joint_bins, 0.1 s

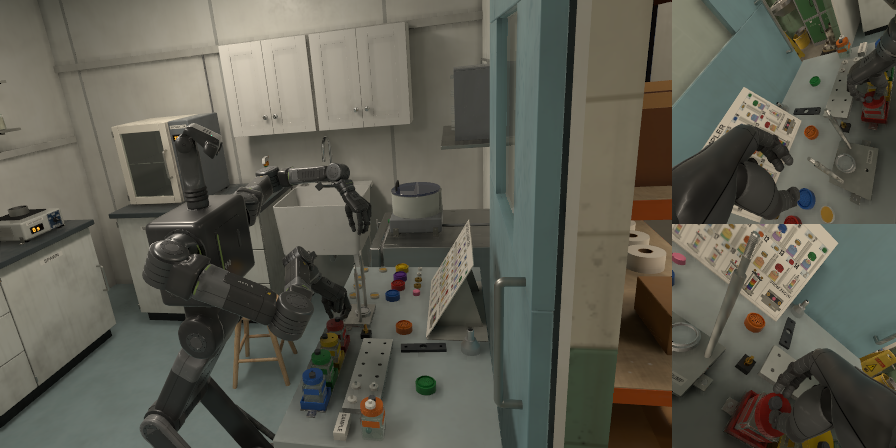R joints 61 -5 -94 103 25 -105 101, 321 138 116, 0 0 -100, 100 0 0, 20, tips 14 27 125, 24 61 126, 7 64 126, -10 42 57, -22 42 51. L joints 69 99 -63 113 112 -62 -28, 351 415 303, 0 0 -100, -77 64 0, 27, tips 15 -26 125, 24 -67 125, 6 -68 125, -10 -40 66, -21 -39 60. Torso joints 370. Base. Camera 704 -1139 867, -25 91 -32, 97 23 -10

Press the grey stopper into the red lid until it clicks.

129 129 130 125 129 131 125 63 128 129 128 128 128 128 128 128 128 128 128 130 128 127 130 128 128 128 128 128 128 128 72 128 128 128 128 128 128 128 128 128 128 128 128 128 128 128 128 128 128 128
